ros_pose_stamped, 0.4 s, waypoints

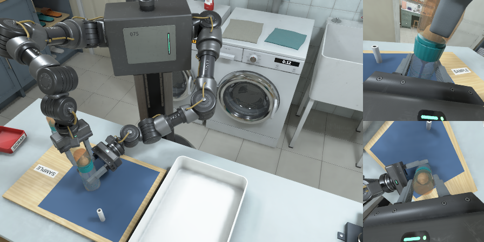R 599 -269 177, 8 7 -100, 59 -81 -1, 50. L 608 -275 89, 61 -77 -18, -78 -62 0, 55. Base. Camera 1243 -16 920, -71 9 -69, 14 99 -1
right_pose: {position: {x: 0.5991, y: -0.2688, z: 0.1768}, orientation: {x: -0.950, y: -0.309, z: -0.046, w: 0.020}}
right_gripper: {position: 0.0497}
left_pose: {position: {x: 0.6076, y: -0.2748, z: 0.0887}, orientation: {x: 0.691, y: -0.334, z: 0.578, w: 0.277}}
left_gripper: {position: 0.0554}
base: {forward: 0.0000, left: 0.0000, turn_left: 0.000}

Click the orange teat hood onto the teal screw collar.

right_pose: {position: {x: 0.6004, y: -0.2675, z: 0.1705}, orientation: {x: -0.984, y: -0.171, z: -0.037, w: 0.020}}
right_gripper: {position: 0.0426}
left_pose: {position: {x: 0.6075, y: -0.2755, z: 0.0886}, orientation: {x: 0.691, y: -0.331, z: 0.579, w: 0.279}}
left_gripper: {position: 0.0490}
base: {forward: 0.0005, left: 0.0000, turn_left: -0.001}
